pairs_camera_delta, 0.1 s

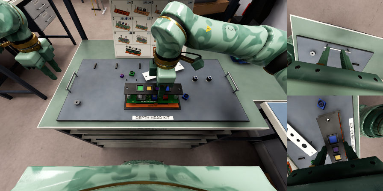R 62 -31 413, 0 53 85, -1 85 -53, 51. L -371 -95 464, -1 53 85, 0 -85 53, 33. Base. Head 0 58. Camera 453, 0 -53 -85

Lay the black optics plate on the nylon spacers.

R: position x=+0 y=+1 z=+2 rotation rx=+0.0 ry=-0.1 rz=-0.1 grip=-10 | L: position x=+0 y=+0 z=+0 | base forward=+0 left=+0 turn_left=+0.0 | head pan=-0.1 tilt=-0.2
